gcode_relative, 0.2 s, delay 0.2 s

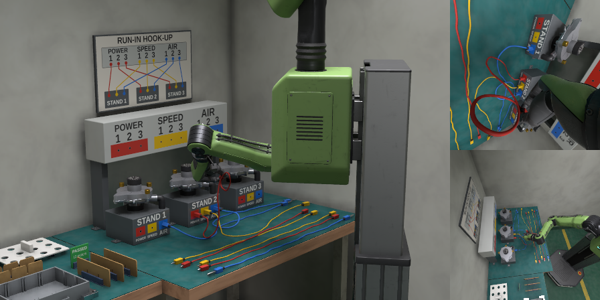R 345 -515 193, -53 -74 -41, 79 -26 -56, 2, tips 13 34 125, 16 57 126, 7 45 64, -10 43 57. Base. Camera -36 1557 733, 17 -96 -21, -98 -17 -1

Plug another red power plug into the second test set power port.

G91 G1 X1.3 Y-0.3 Z0.6 A0.0 B0.0 C0.5 S0.2
M100 (base) 0.0 0.0 6.2
